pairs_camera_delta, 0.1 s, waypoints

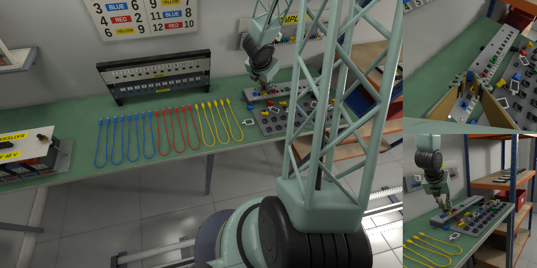R 341 -259 951, 41 16 90, 66 62 -41, 20. Base. Camera 1579, 0 -55 -84

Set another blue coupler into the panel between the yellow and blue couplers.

position x=+1 y=-6 z=-14 rotation rx=+0.0 ry=+0.0 rz=+0.0 grip=-8 | base forward=+0 left=+0 turn_left=+0.0
